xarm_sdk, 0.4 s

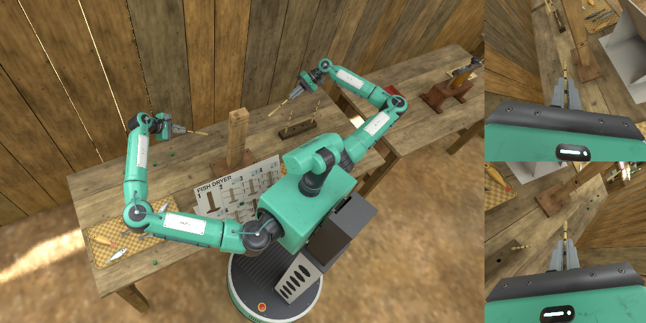R 480 -444 315, 21 76 -62, 53 45 72, 5. L 637 125 351, -21 -75 -62, -70 56 -44, 5. Base. Camera -125 609 1481, 35 -42 -84, -69 -72 8
right.set_servo_cartesian([479.9, -444.2, 315.4, 130.7, -17.8, 149.7])
right.set_gripper_position(38)
left.set_servo_cartesian([636.6, 125.1, 351.0, -144.6, -40.3, -153.2])
left.set_gripper_position(38)
base.move(0.0, 0.0, 0.0)

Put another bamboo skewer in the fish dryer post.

right.set_servo_cartesian([470.2, -385.1, 349.0, 114.0, -28.0, 152.6])
right.set_gripper_position(0)
left.set_servo_cartesian([603.2, 129.7, 367.6, -120.4, -44.6, -173.5])
left.set_gripper_position(0)
